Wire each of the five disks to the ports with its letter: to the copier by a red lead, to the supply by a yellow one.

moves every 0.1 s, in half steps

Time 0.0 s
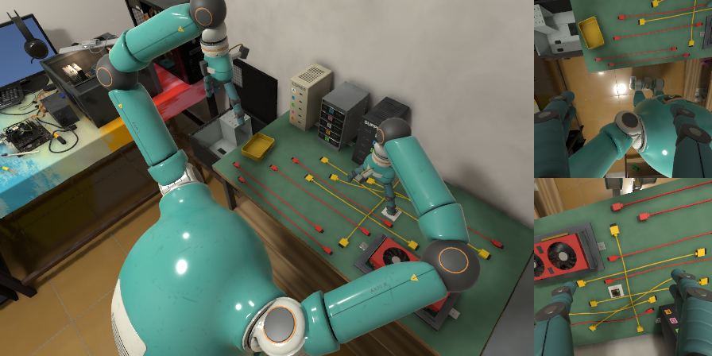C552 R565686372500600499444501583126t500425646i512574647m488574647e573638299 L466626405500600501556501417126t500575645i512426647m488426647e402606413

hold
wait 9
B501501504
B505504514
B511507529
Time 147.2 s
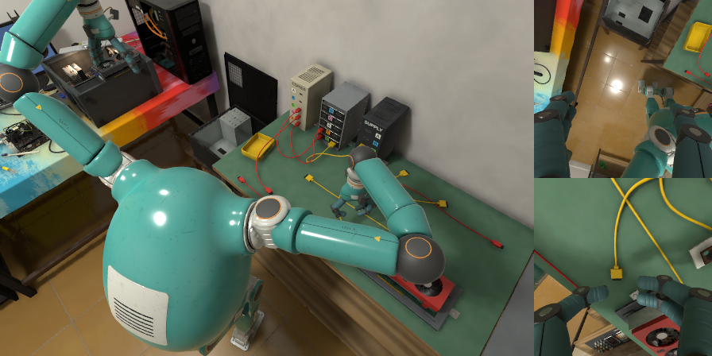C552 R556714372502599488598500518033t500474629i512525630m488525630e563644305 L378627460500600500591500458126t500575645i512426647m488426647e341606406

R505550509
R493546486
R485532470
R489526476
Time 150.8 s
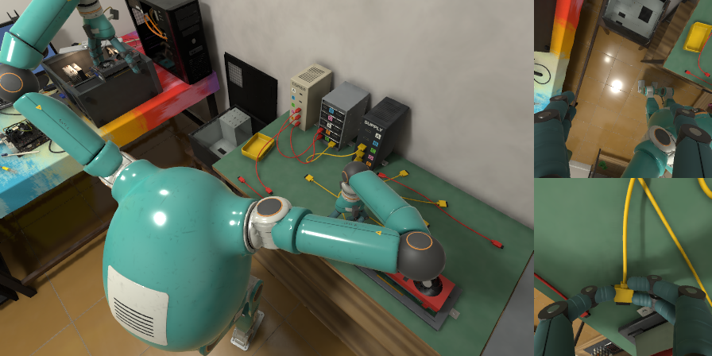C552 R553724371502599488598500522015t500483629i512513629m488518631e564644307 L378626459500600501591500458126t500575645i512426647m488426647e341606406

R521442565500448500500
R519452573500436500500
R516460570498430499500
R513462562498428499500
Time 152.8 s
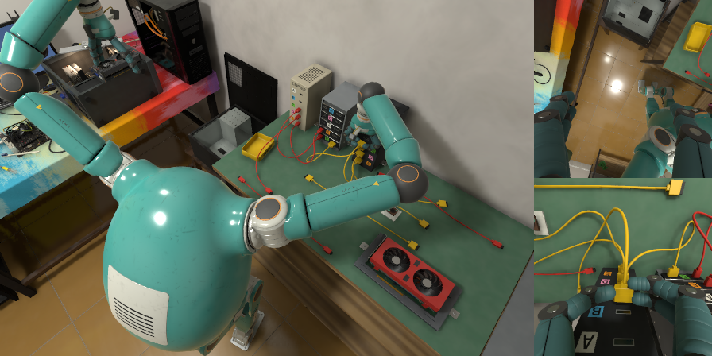C552 R572699432508599509423501564016t500483629i512513629m488517631e572646352 L378627460500600500591500458126t500575645i512426647m488426647e341606406

R502500501
Rm500488493
hold
hold
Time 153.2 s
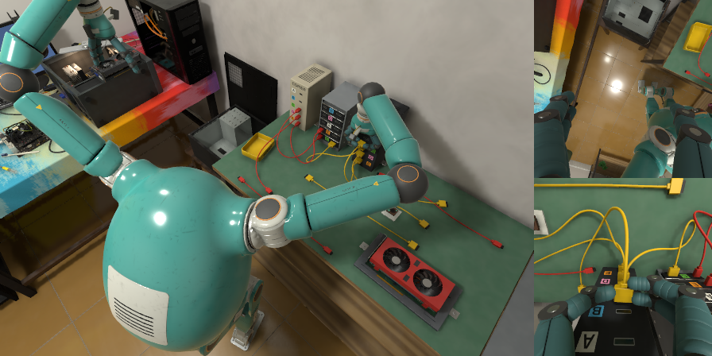C552 R572699432509599509423501564016t500482629i512513629m488517631e572646352 L378627460500600500591500458126t500575645i512426647m488426647e341606406

R504498506
R506496511498498499500
R506498511
R507500509
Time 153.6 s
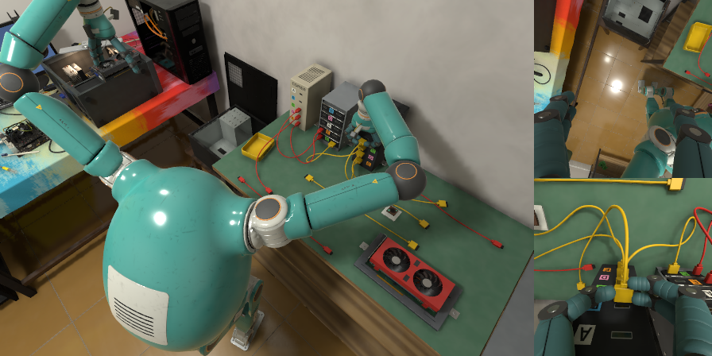C552 R573698434509599509422501563016t500482629i512513629m488517631e572647354 L378627460500600500591500458126t500575645i512426647m488426647e341606406

R508500506
R508500506
R508500508
R507500509500500500500
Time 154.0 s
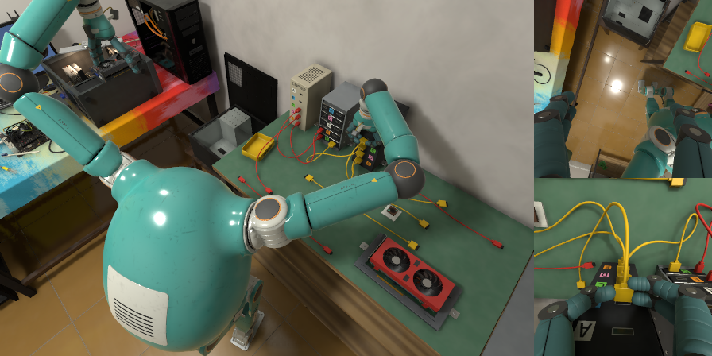C552 R574698435509599508422501563016t500482629i512513629m488517631e571647355 L378627459500600501591500458126t500575645i512426647m488426647e341606406

Rt500509495i500497499m500487493
R506500507t500511494i500496498m500486492
Rm500485492
hold
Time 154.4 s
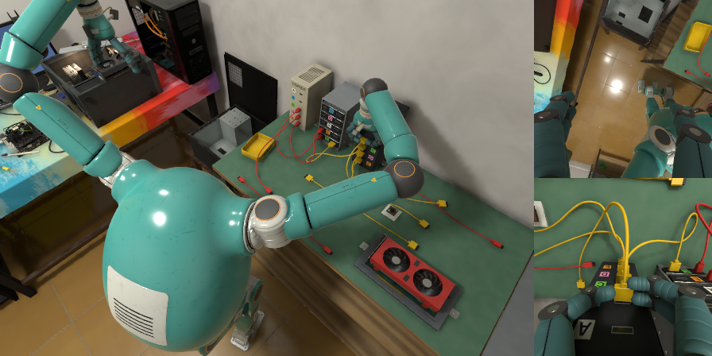C552 R574698435508599508422501563015t500482629i512513629m488517631e571647356 L378626459500600501591500458126t500575645i512426647m488426647e341606406

hold
R510500508
R512500512
R515500515e496494509
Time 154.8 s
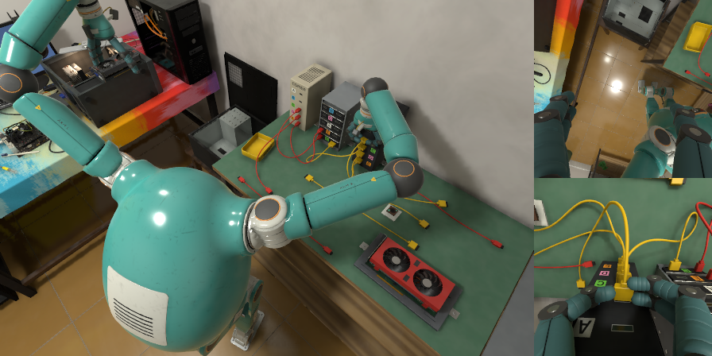C552 R575698435508599508422501563015t500482629i512513628m488517631e571647357 L378626459500600501591500458126t500575645i512426647m488426647e341606406

R517502516
R519502517t500511493i500493497m500487494
R517500516
R519500517
